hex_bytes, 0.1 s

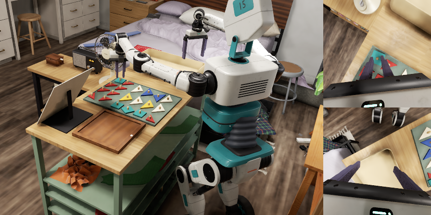R 262 725 1833, 0 100 0, -89 0 -46, 128. L -187 854 1736, -3 98 17, 98 0 19, 27. Base. Camera 1687, 4 52 85, 100 -8 0

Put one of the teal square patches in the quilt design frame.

8008008008008008000007EF80A874800800800C97800800800
